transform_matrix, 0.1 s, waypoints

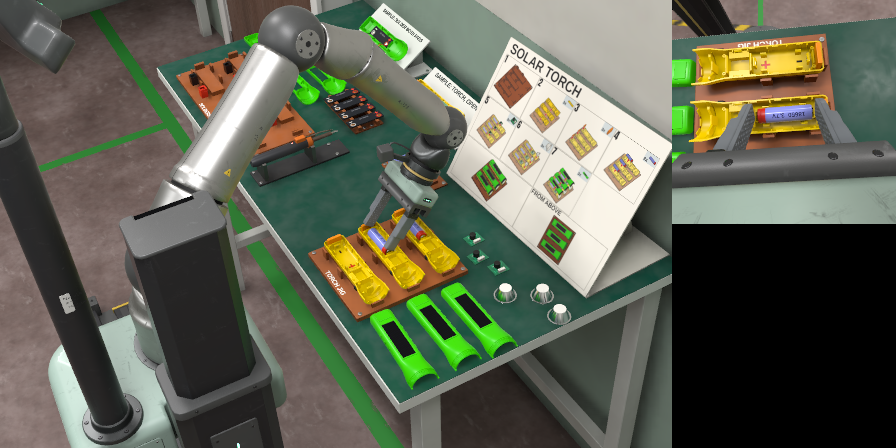R 139 -405 56, -1 62 -78, 100 2 0, 67. Camera -1019 140 1206, 70 -28 -66, -44 -90 -9
matrix: -0.016 1.000 -0.013 0.139 0.783 0.021 0.621 -0.405 0.622 0.000 -0.783 0.056; gripper: 0.067

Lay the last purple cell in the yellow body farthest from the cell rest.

matrix: -0.098 0.995 -0.005 0.148 0.813 0.083 0.577 -0.413 0.574 0.052 -0.817 0.074; gripper: 0.066
